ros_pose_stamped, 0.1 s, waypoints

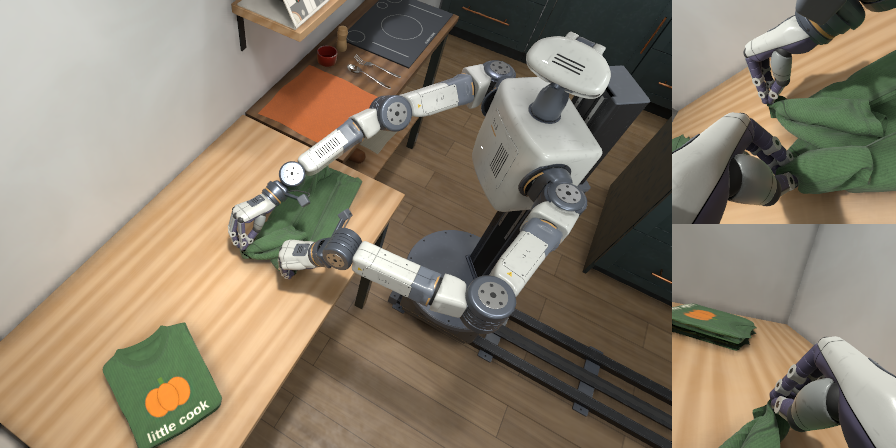R 827 126 869, 33 52 -79, 84 21 49, 0, tips 14 41 124, 20 47 125, 3 50 126, -13 47 121, -28 49 109. L 697 197 865, 4 -10 -99, -90 43 -8, 0, tips 15 -39 125, 22 -53 126, 4 -52 126, -13 -47 122, -28 -49 109. Base. Camera 754 777 1917, -14 -54 -83, -99 16 7
right_pose: {position: {x: 0.8272, y: 0.1260, z: 0.8688}, orientation: {x: -0.537, y: -0.779, z: -0.323, w: 0.011}}
right_gripper: {position: 0.0000}
right_thumb: {thumb_x: 0.0143, thumb_y: 0.0408, thumb_z: 0.1237}
right_index: {index_x: 0.0204, index_y: 0.0473, index_z: 0.1246}
right_middle: {middle_x: 0.0035, middle_y: 0.0501, middle_z: 0.1265}
right_ring: {ring_x: -0.0130, ring_y: 0.0473, ring_z: 0.1212}
right_little: {little_x: -0.0275, little_y: 0.0490, little_z: 0.1093}
left_pose: {position: {x: 0.6967, y: 0.1973, z: 0.8648}, orientation: {x: 0.533, y: -0.844, z: 0.052, w: 0.007}}
left_gripper: {position: 0.0000}
left_thumb: {thumb_x: 0.0151, thumb_y: -0.0389, thumb_z: 0.1249}
left_index: {index_x: 0.0224, index_y: -0.0528, index_z: 0.1262}
left_middle: {middle_x: 0.0041, middle_y: -0.0520, middle_z: 0.1255}
left_ring: {ring_x: -0.0128, ring_y: -0.0471, ring_z: 0.1218}
left_little: {little_x: -0.0277, little_y: -0.0491, little_z: 0.1094}
base: {forward: 0.0000, left: 0.0000, turn_left: 0.000}

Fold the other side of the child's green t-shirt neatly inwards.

right_pose: {position: {x: 0.8260, y: 0.1308, z: 0.8677}, orientation: {x: -0.535, y: -0.783, z: -0.316, w: -0.011}}
right_thumb: {thumb_x: 0.0187, thumb_y: 0.0683, thumb_z: 0.1099}
right_index: {index_x: 0.0193, index_y: 0.0318, index_z: 0.1172}
right_middle: {middle_x: 0.0047, middle_y: 0.0400, middle_z: 0.1210}
right_ring: {ring_x: -0.0129, ring_y: 0.0481, ring_z: 0.1216}
right_little: {little_x: -0.0277, little_y: 0.0492, little_z: 0.1093}
left_pose: {position: {x: 0.6794, y: 0.2183, z: 0.8669}, orientation: {x: 0.533, y: -0.844, z: 0.058, w: 0.001}}
left_thumb: {thumb_x: 0.0190, thumb_y: -0.0710, thumb_z: 0.1095}
left_index: {index_x: 0.0193, index_y: -0.0347, index_z: 0.1181}
left_middle: {middle_x: 0.0042, middle_y: -0.0429, middle_z: 0.1207}
left_ring: {ring_x: -0.0128, ring_y: -0.0478, ring_z: 0.1217}
left_little: {little_x: -0.0276, little_y: -0.0498, little_z: 0.1094}
